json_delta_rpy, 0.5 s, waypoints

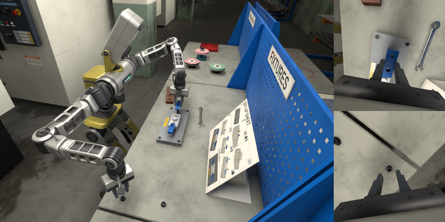R 293 -535 58, 0 0 -100, -66 -76 0, 36. L 406 86 110, 0 0 -100, 100 1 0, 28. Base. Camera 574 -933 797, -19 79 -59, 97 24 2

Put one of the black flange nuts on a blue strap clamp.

{"right": {"position": {"x": 0.5, "y": 1.0, "z": -37.5}, "rotation": {"roll": -0.1, "pitch": 0.0, "yaw": -0.3}}, "left": {"position": {"x": -2.1, "y": -2.9, "z": -11.9}, "rotation": {"roll": -0.1, "pitch": -0.1, "yaw": 0.1}, "grip": 0.00}, "base": {"forward": -0.4, "left": 0.1, "turn_left": 0.0}}
